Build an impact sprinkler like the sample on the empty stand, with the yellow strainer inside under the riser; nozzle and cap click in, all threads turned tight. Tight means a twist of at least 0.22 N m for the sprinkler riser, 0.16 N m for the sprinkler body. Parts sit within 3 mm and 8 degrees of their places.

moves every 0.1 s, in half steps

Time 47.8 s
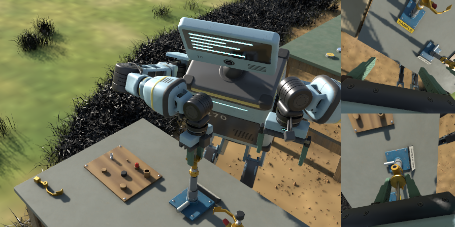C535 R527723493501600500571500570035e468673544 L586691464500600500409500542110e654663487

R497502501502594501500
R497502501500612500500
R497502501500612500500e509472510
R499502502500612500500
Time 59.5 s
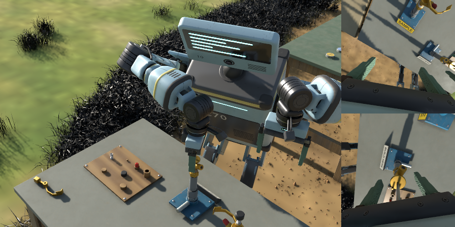C535 R527724493500600500483500401084e474657550 L586691464500600500409500542110e654663487

R500500500500394500500
R500500500499392502500
R500500500499392502500
R500500500499392502500e490522492
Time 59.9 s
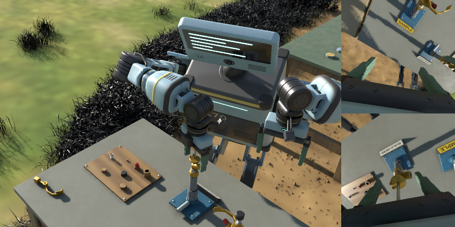C535 R527724493500600500560500420084e471664547 L586691464500600500409500542110e654663487

R498500499500392500500
R500500500502392501500
R500502500501392503500
R500502500499392502500
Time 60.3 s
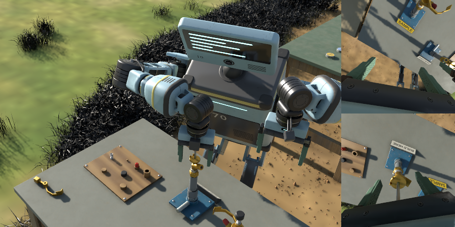C535 R527724493500600500599501489084e469670545 L586691464500600500409500542110e654663487

R500500500500392500500e494520493
R500500500500392500500
R500500500500392500500
R500500500500392500500
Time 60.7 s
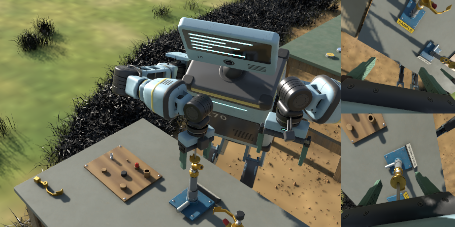C535 R527724494500600500576500565084e467675543 L586691464500600500409500542110e654663487

R500500500500392500500
R500500500499392502500e501516492
R498500499499392502500
R500500500502392501500
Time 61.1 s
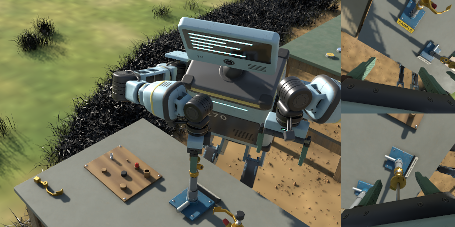C535 R527724494500600500504500600084e467679542 L586691464500600500409500542110e654663487

R500502500502392501500
R500502500499392502500e500514496
R500500500499392502500
R500498500500392500500
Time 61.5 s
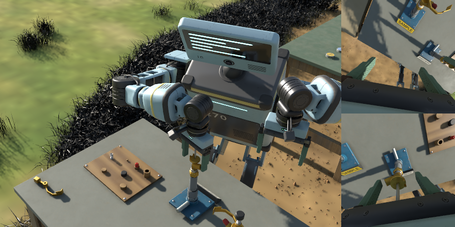C535 R527724493500600500430500571084e467683540 L586691464500600500409500542110e654663487

R500500500502392501500
R500502500501392503500
R500500500500390500500e501504498
R500500500500390500466e498486506
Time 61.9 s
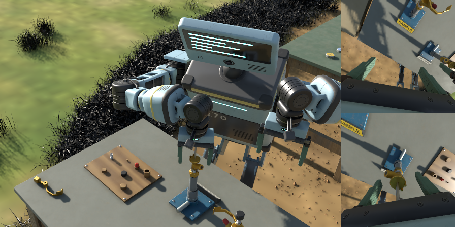C535 R527724493500600500400500497084e467686539 L586691464500600500409500542110e654663487

R500500500499392502500
R500500500499400502460
R500500500502438501460
R500500500502478501460
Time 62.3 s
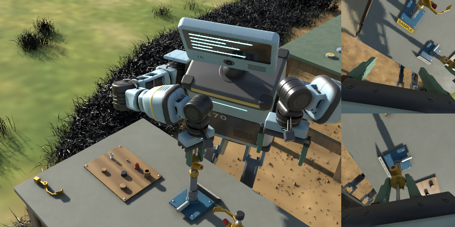C535 R527724494500600500418500442035e467687539 L586691464500600500409500542110e654663487

R498500499500496500464
R498500499500508500500
R498500499500546500500e501486503
R498500499500588500500
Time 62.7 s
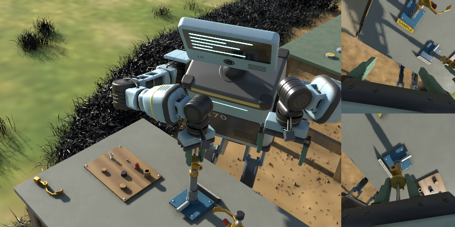C535 R527724494500600500411500454035e467686539 L586691464500600500409500542110e654663487

R498500499498606499500
R498500499498610499500
R498500499500610500500e502476507
R498500499500610500500
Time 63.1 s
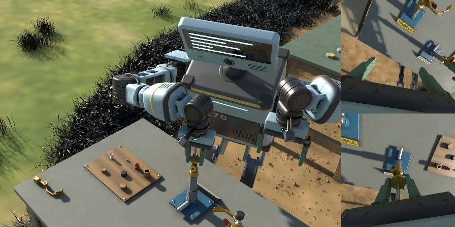C535 R527724494500600500409499541035e467682541 L586691464500600500409501542110e654663487

R498500499498610499500
R498500499498610499500
R498500499499610497500
R498500499499610497500e501476509
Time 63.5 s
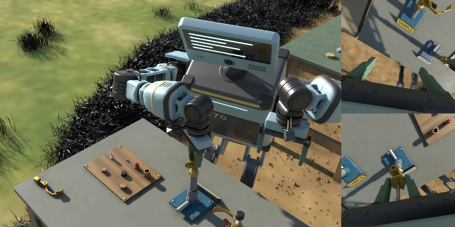C535 R527724494500600501468499595035e467678542 L586691464500600500409500542110e654663487

R498500499498610499500
R498500499498608499500
R498500499498608499500
R498500499498610499500e505474510
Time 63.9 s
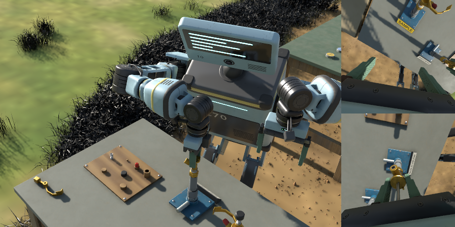C535 R527724494500600501548499588035e468674543 L586691464500600500409501542110e654663487

R498500499497610501500
R498500499497608501500
R498500499497608501500
R500500500499608502500e514468509
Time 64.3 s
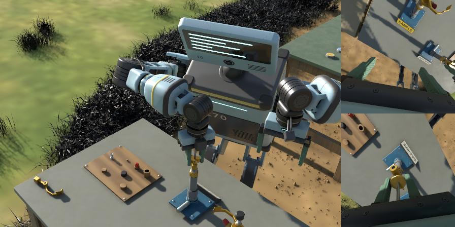C535 R527724493500600500597499525035e469669545 L586691464500600500409500542110e654663487

R500500500499608502500
R500500500500608500500
R500500500500608500500
R500500500500608500500e516466514
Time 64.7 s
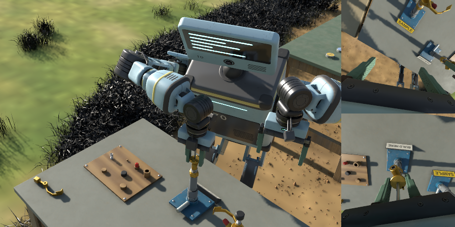C535 R527724493500600500584500446035e471663548 L586691464500600500409501542110e654663487

R500500500500608500500
R500500500500608500500
R500500500500608500500
R502500501500608500500
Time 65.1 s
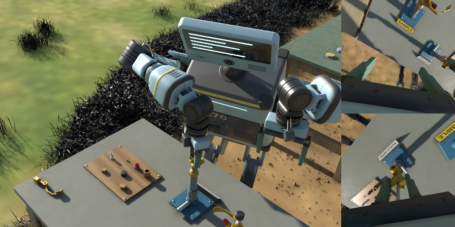C535 R527724493500600500518500402035e476656550 L586691464500600500409501542110e654663487

R502500501500608500500
R502500501500602500500e529466515
R502500501500564500500
hold
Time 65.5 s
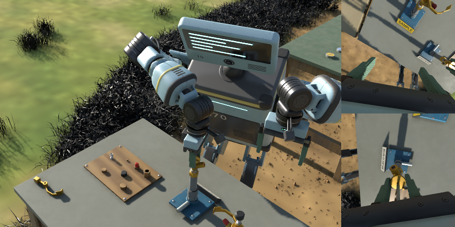C535 R527724493500600500460500408035e481650553 L586691464500600500409501542110e654663487

R502500501500502500500
hold
R502500501500500500515
hold
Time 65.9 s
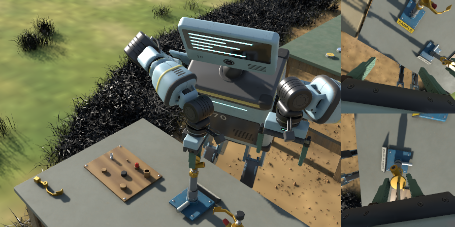C535 R527724494500600500460500408049e481650553 L586691464500600500409501542110e654663487

hold
hold
R498500499500490500534
R498500499500454500500e464542482
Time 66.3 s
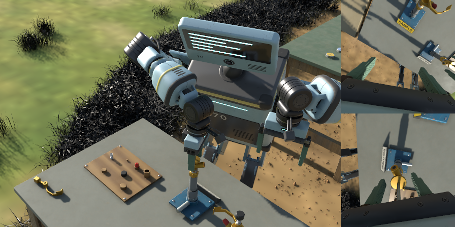C535 R527724494500600500467500406071e480650553 L586691464500600500409500542110e654663487

R498500499500414500500e450562475
R496500499500396500500
R498498499499392502500
R500500500499392502500
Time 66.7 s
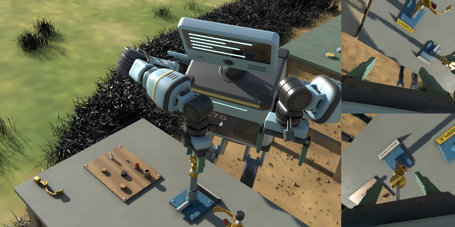C535 R527724494500600500543500410084e472661548 L586691464500600500409500542110e654663487

R500502500500392500500
R500502500500392500500
R500500500500392500500
R500500500499392502500
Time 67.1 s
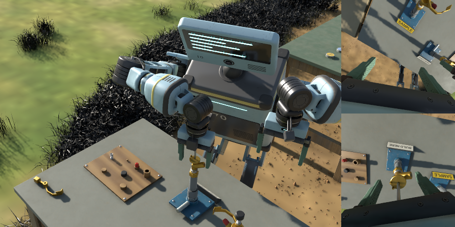C535 R527724494500600500592500460084e469668546 L586691464500600500409501542110e654663487

R500500500499392502500e495520492
R500500500502392501500
R498500499502392501500
R500500500500394500500e495514496
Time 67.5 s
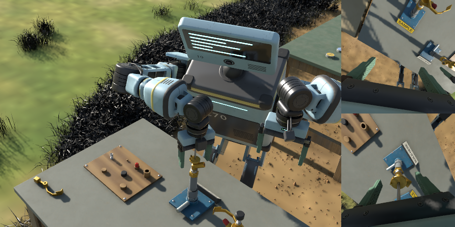C535 R527724493500600500587500549084e468673544 L586691464500600500409501542110e654663487

R500500500500396500500
R500500500499396502500e497512497
R500502500500394500500
R500500500500392500500
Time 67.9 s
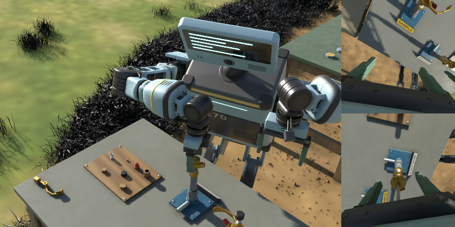C535 R527724493500600500526500596084e467676543 L586691464500600500409500542110e654663487

R500500500500392500500
R500500500499392502500e501518492
R500500500501392503500
R500500500502392501500
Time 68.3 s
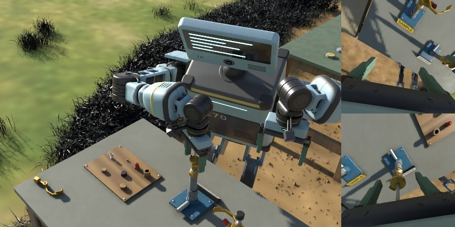C535 R527724493500600500448500585084e467681541 L586691464500600500409500542110e654663487

R500502500500392500500e500516494
R500500500500392500500
R500500500499392502500
R500500500499392502500
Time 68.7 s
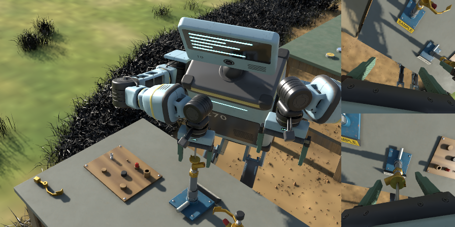C535 R527724494500600500402500520084e466685540 L586691464500600500409501542110e654663487

R500500500501392503466e501510496
R500500500502392501500
R500500500500396500460
R498502499500432500460
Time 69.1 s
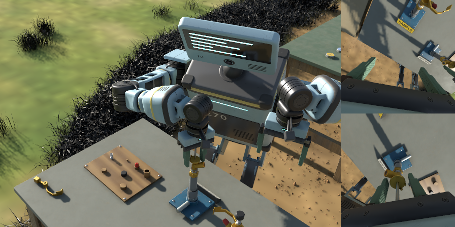C535 R527724494500600500416500446042e467688539 L586691464500600500409500542110e654663487

R500500500500474500460
R498500499499496502464
R498500499499506502500
R498500499499540502500e500478506
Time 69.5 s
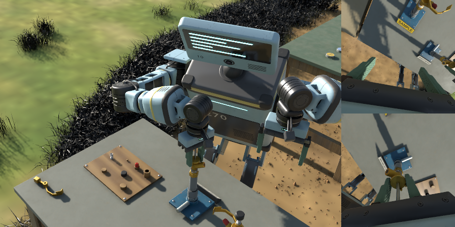C535 R527724494500600500416500446035e467688539 L586691464500600500409500542110e654663487

R498500499500578500500e500456513
R498500499500598500500
R498500499500602500500
R498500499500602500500
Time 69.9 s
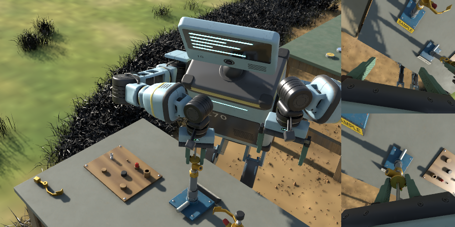C535 R527724494500600500401500515035e467682541 L586691464500600500409500542110e654663487

R498500499500602500500e501476509
R498500499500600500500
R498500499500600500500
R498500499498602499500
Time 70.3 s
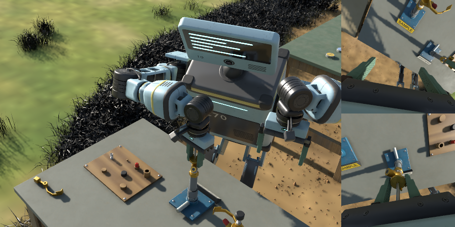C535 R527724494500600500431499573035e467678542 L586691464500600500409500542110e654663487

R498500499498602499500
R498500499498602499500e503476510
R498500499498600499500
R498500499498600499500
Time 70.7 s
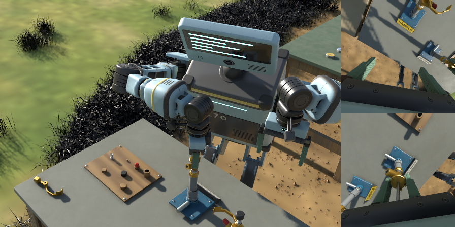C535 R527725494500600501501499600035e468673543 L586691464500600500409500542110e654663487

R498500499498602499500
R498500499498602499500
R498500499498600499500
R498500499498600499500
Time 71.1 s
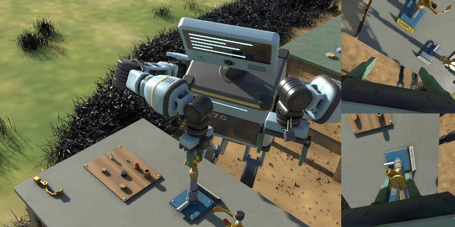C535 R527725493500600500576500565035e469670545 L586691464500600500409500542110e654663487

R498500499500598500500
R498500499500582500500
R498500499500564500500
R498500499500538500500
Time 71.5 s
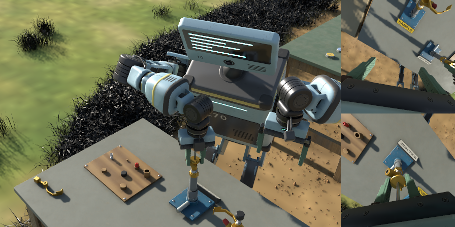C535 R527725493500600500599500516035e470666546 L586691464500600500409500542110e654663487

hold
hold
R498500499500504500521
hold
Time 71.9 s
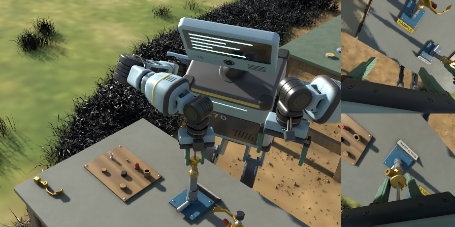C535 R527725493500600500599500514046e470666546 L586691464500600500409500542110e654663487

hold
R502500501
hold
hold
hold
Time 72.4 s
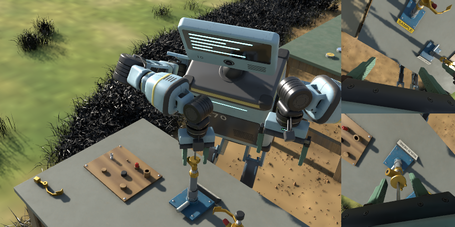C535 R527725493500600500599500513056e470666546 L586691464500600500409500542110e654663487

R500474500
R497452507500498500497
R483458534499482491500
R466482564498462482500
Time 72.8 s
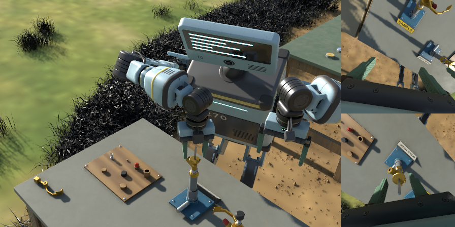C535 R526717496502600500598498518053e467664550 L586691464500600500409500542110e654663487

R453508585498452478500e401530570
R451528591496450477495e400544578
R448542587492448476500
R445550580490446475500
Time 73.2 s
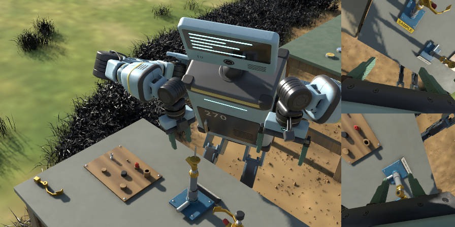C535 R515722515520598500583483553048e446674566 L586691464500600500409500542110e654663487

R437554571488446474500
R433560560486446474495
R429566548482448474500
R427568537479450475497e467568601
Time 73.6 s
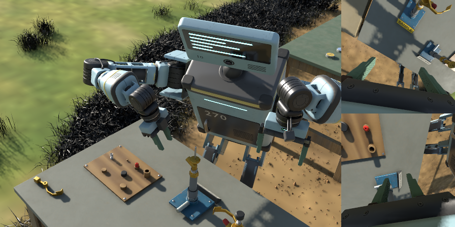C535 R500735528540592501551477583043e431693589 L586691464500600500409500542110e654663487

R426570528477452475500
R423570523477452476500
R424570521474454478500
R429566518474458478496
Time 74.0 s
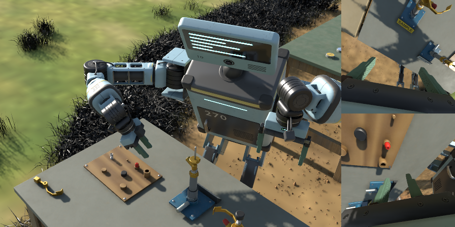C535 R484750534556583502515488598040e428705606 L586691464500600500409500542110e654663487

R443554515477468481500
R460536511483478487500
R479518505491488495500
hold
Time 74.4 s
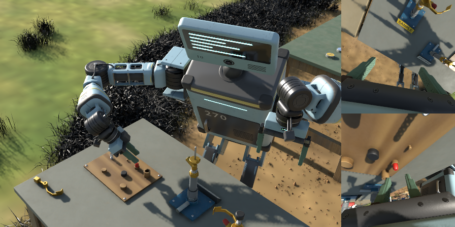C535 R475759536564576502497499600036e428709612 L586691464500600500409500542110e654663487

hold
hold
R503520499
R503540497
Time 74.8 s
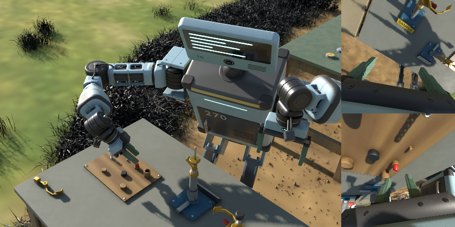C535 R475761536564577502497499600036e428709611 L586691464500600500409500542110e654663487

R503542497
R501532498
R500518500
hold
